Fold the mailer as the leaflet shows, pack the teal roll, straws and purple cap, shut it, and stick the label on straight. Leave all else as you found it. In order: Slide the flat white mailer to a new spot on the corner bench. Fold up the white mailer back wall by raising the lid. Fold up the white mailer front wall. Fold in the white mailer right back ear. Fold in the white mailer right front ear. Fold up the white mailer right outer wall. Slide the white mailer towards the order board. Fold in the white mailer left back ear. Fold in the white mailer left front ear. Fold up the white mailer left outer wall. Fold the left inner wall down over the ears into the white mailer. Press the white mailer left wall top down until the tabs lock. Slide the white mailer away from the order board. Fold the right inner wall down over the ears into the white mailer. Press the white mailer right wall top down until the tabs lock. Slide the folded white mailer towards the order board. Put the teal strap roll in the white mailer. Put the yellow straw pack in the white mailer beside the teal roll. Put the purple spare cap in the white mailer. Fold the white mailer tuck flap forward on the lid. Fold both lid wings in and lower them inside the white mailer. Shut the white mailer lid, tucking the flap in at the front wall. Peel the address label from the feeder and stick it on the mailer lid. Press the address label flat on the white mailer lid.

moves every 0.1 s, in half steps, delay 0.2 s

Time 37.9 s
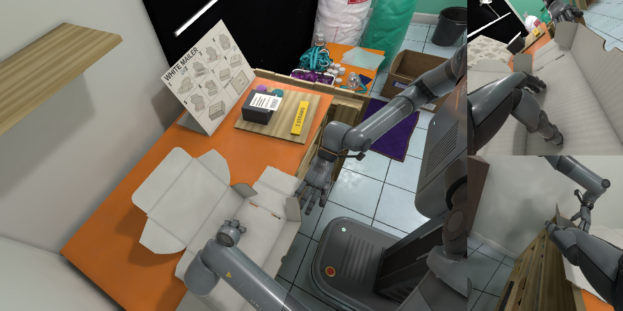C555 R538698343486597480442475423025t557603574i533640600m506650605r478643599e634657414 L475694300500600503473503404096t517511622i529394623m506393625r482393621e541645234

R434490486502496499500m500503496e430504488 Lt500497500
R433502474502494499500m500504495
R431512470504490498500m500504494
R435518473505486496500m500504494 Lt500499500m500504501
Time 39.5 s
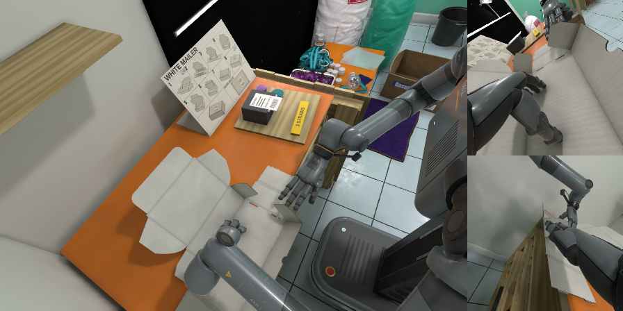C555 R537696343476594476433466434027t557603574i533644595m506650606r478645596e647659407 L475694301500600503473503404096t518509622i529394623m506393625r482393621e541645234

R571536467490526513500i500500499e618480402
R563532470492524512500i500500499 Lm500504501
R538520482494514507500
R510508494
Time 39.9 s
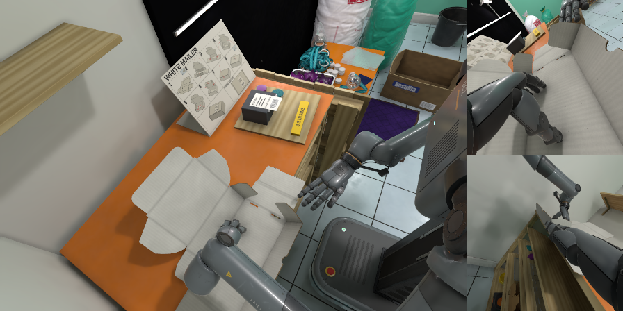C555 R552702338462589476425455452026t557603574i533643597m506650606r478645596e672655387 L475694301500600503473503404096t517509622i529394623m506393625r482393621e541645234

Lm500504501
hold
hold
hold
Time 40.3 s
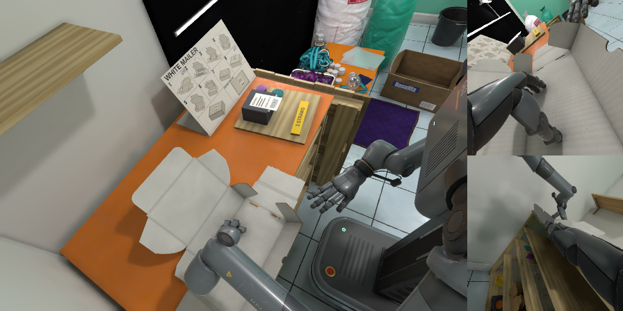C555 R555704337459588476424452456026t557603574i533643596m506650606r478645596e674654385 L475694301500600503473503404096t517509621i529394623m506393624r482393621e541645234

R496500500
hold
Lt500499500
hold
Lt500499501
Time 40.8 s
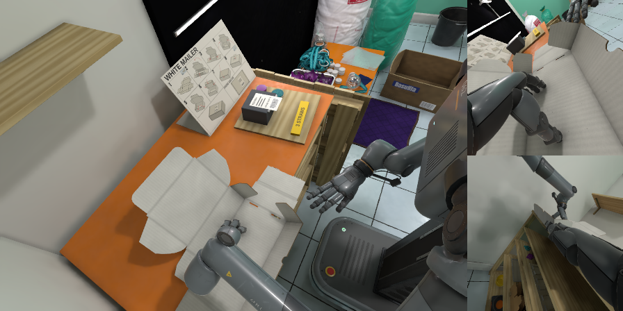C555 R555704337459588476424453456026t557603574i533643596m506650606r478645596e674654385 L475694301500600503473503404096t517509621i529394623m506393624r482393621e541645234

Lm500504502
hold
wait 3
R493542494499510507500
R489580489495518513500 Lm500503501
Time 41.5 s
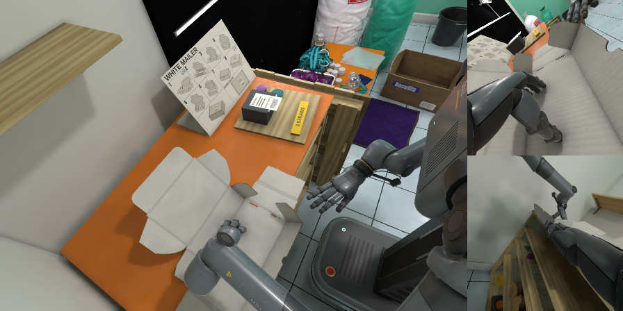C555 R555704337459588476424453456026t557603574i533643596m506650606r478645596e674654385 L475694301500600503473503404096t517508622i529394623m506393625r482393621e541645234

R476582495495518513500
R463560509497514510500
R450534521498508505500 Lt501500500
R447506528
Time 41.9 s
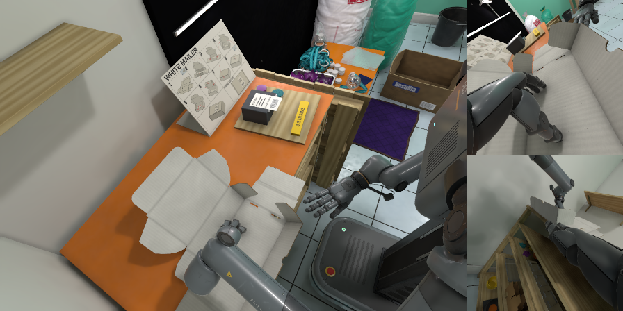C555 R550719337449583478424445467026t557603574i533643596m506650606r478645596e670658377 L475694301500600503473503404096t517508622i529394623m506393625r482393621e541645234

R461470527502500495500
R480438519505496491500
R494422511506490489500r500499501
R495416509505484487500
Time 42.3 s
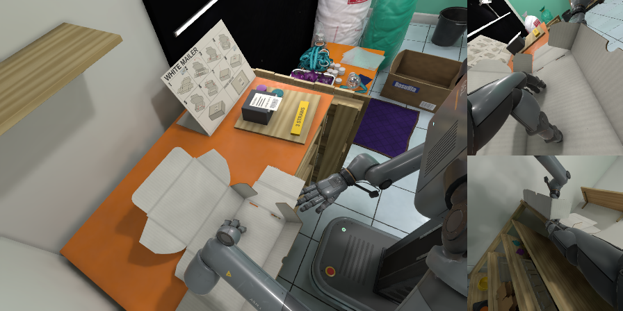C555 R542714342451585479423447466026t557603574i533643596m506650606r478645597e666660379 L475694301500600503473503404096t518509622i529394623m506393625r482393621e541645234

R486414503507478486500m500504495e469502562
R476418495507472486500r500500499e444508573
R465434488508468488500m500506493 Lm500502501
R455450486508468488500m500507492
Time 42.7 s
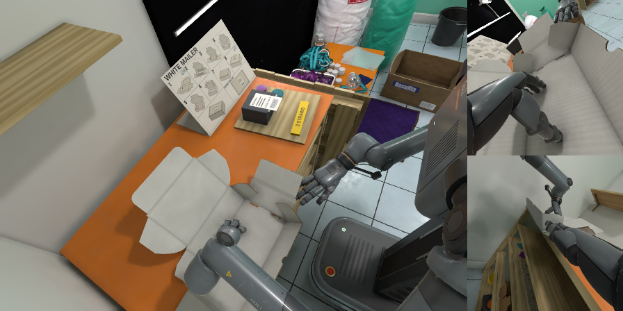C555 R540696342464590477424457451025t557603574i533643596m506647609r478644598e660661391 L475694301500600503473503404096t518509622i529394623m506393625r482393621e541645234

R442466485507468491500m500507491
R431476485506468493500m500507490
R429490484506474493500m500506492
R430498483504480494500m500506491
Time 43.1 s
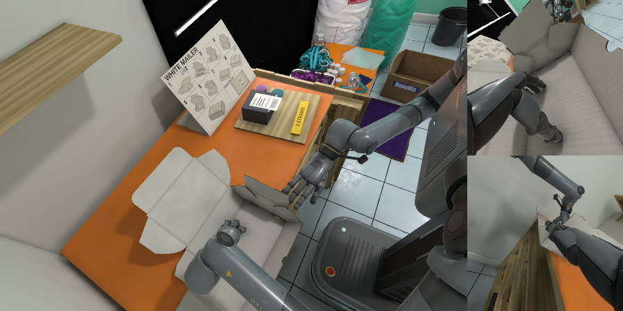C555 R530688339476594476436467431026t557603574i533643596m506649606r478644597e634661406 L475694301500600503473503404096t518509622i529394623m506393625r482393621e541645234

R434504482505486496500m500507490 Lt500499500
R443506489503494497500m500507489
R482494518499504498500m500508487 Lt500499500
R524486553496512502500m500507488 Lt500502500m500501501
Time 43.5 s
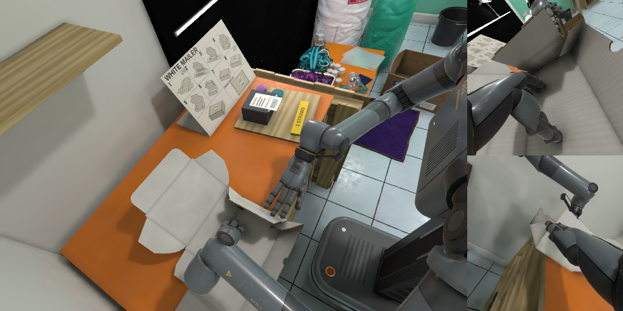C555 R517688336483596478444472422027t557603574i533643596m506651604r478644597e615659409 L475694301500600503473503404096t517508622i529394623m506394625r482393621e541645234

R545486572496514502500m500506489e579494530
R545492579500514500500m500503494e579488528 Lt500502499
R541502578503512497500m500500498e572482529 Lt500500499
R539506579504514494500m500497506e566476529 L503512497t500498500
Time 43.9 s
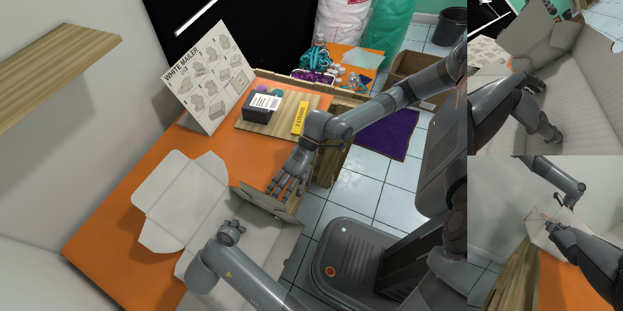C555 R525685349480595478438470428031t557603574i533643596m506659591r478644597e628657414 L475694301500600503474503404096t517510622i529394623m506394625r482393621e541645234

R533492581507518491500m500495509e554474527 L503494497m500501501
R523468583513522488500m500495509 L504474498
R502440568513516488500m500497504 L499454498496500500500t500502500
R480418547511506489500m500499502 L496450495498496501500t500504500m500499499
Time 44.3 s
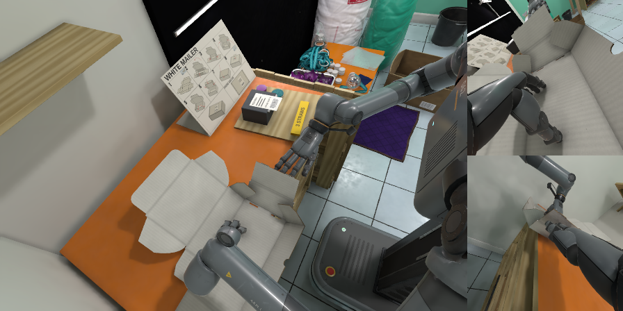C555 R532683367483597485427478435029t557603574i533643596m506654599r478644597e640651420 L475692300500600502473502404096t517508622i529394623m506394625r482393621e541644233

R462410529508500488500 L490458491500490500500t500504500
R454414508508498488500 L487470484499486498500
R447434470509496490500 L484480483500484500500t500501500
R443456435508492492500 L485486480500482500500
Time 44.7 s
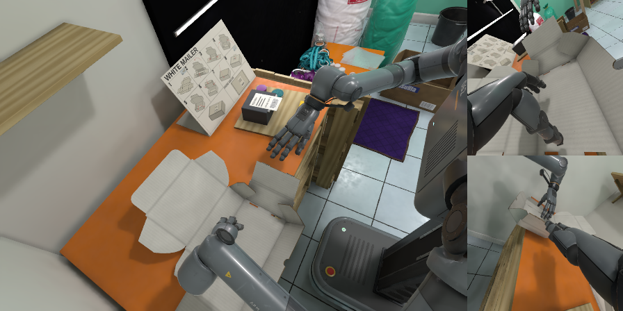C555 R526665374491599492424488436028t557603574i533643596m506653601r478644597e627645428 L473683298500600501480501402096t517513622i529394623m506393624r482393621e541642231

R445478414507490495500 L485490478500482500500
R447490409505492496500 L485490480500482500500
R449504408505494496500 L486490482500482500500
R452516409505494496500 L486488482500482500500
